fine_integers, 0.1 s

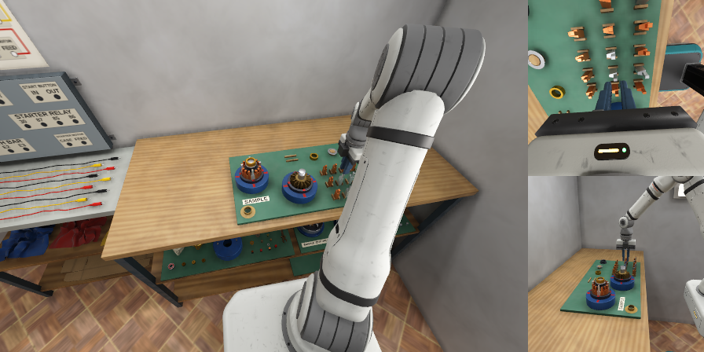R 495 -249 105, -1 0 -100, -100 -2 1, 15. Base. Camera 1 137 680, 66 -11 -74, -17 -99 0
49500,-24895,10481,22428,-21937,-178,1505,0,0,0

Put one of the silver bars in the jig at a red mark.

49549,-25206,9859,22463,-21972,-67,1504,15,0,-1
